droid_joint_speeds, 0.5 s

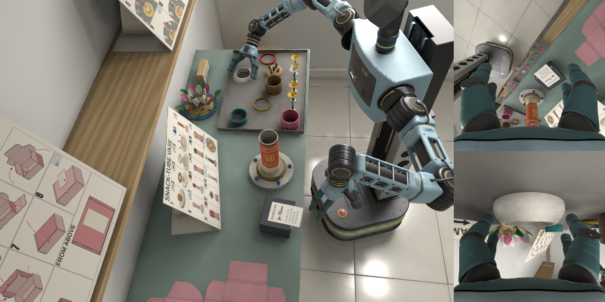R joints 57 84 -92 72 -12 50 -18, 478 -461 37, 54 61 -58, -75 67 0, 112, tips 18 -64 131, 19 64 131, -19 64 131, -19 -64 131. L joints 115 88 -88 108 -80 115 39, 369 428 297, 0 0 -100, 96 28 0, 112, tips 19 66 131, 19 -66 131, -19 -66 131, -19 66 131. Torso joints 658. Base. Camera 643 913 1362, 0 -58 -81, -97 20 -14

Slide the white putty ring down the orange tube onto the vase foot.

[-0.01, -0.02, 0.00, -0.03, 0.02, 0.00, -0.02, 0.13, 0.000, 0.020, 0.000, 0.000, -0.021, 0.000, 0.000, -0.020, 0.000, 0.000, 0.017, 0.000, 0.00, 0.00, 0.00, 0.00, 0.00, 0.00, 0.00, 0.00, 0.000, 0.000, 0.000, 0.000, 0.000, 0.000, 0.000, 0.000, 0.000, 0.000, 0.000, 0.000, 0.000, 0.000, 0.000, 0.000]
